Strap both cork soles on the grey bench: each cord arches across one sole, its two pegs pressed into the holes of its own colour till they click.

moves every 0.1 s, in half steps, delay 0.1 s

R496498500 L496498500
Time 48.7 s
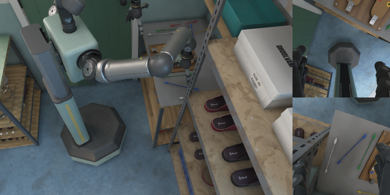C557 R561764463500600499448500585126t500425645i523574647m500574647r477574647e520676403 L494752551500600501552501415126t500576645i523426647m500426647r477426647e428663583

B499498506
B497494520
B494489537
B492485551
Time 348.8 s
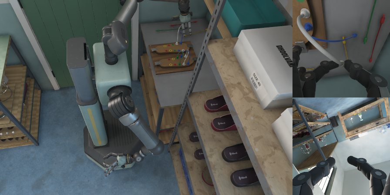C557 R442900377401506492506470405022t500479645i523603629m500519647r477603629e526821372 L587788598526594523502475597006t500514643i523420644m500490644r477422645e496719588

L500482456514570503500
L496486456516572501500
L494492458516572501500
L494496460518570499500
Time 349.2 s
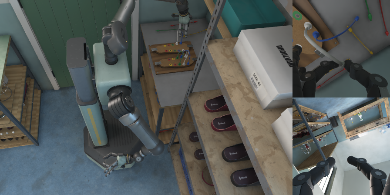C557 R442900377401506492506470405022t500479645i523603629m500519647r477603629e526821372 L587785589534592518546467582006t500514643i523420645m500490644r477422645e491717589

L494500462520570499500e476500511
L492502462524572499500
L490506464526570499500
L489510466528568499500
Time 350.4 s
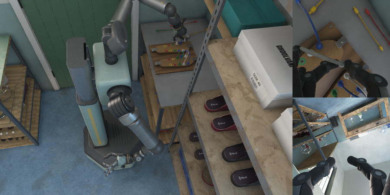C557 R442900377401506492506470405022t500479645i523603629m500519647r477603629e526821373 L582796566547586520571476433006t500514643i523420644m500490644r477422645e490719591

L493540476541538514500
L493542480532528511500
L495538488520518507500
L498528494510508504500
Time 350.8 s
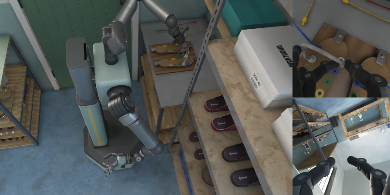C557 R442900377401506492506470405022t500479645i523603629m500519647r477603629e526821372 L581805562546583532551504414006t500514643i523419644m500490644r477422645e500717585

L498516498504504502500
L498504500
hold
hold
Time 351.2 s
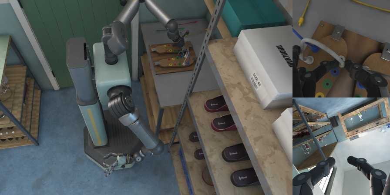C557 R442900377401506492506470405022t500479645i523603629m500519647r477603629e526821372 L581808561546582533549508413006t500514643i523419644m500490644r477422645e501718584

Lt500473484m500538473
L502502502t500470482m500542469
L504506506t500469481m500542468
L504508508
L504506506
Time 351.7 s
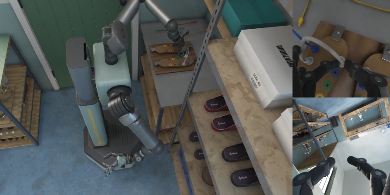C557 R442900377401506492506470405022t500479645i523603629m500519647r477603629e526821372 L582809562546583533549508413006t500513643i523419644m500490644r477422645e501719584

L504506506498498498500
L504506506
L502508504
L500510500
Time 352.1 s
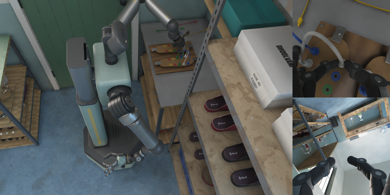C557 R442900377401506492506470405022t500479645i523603629m500519647r477603629e526821372 L583810563546582533550507413006t500513643i523419644m500490644r477422645e502720585

L498510500e504518506
L498510500e504524510
L498510500e502518508
L498512500
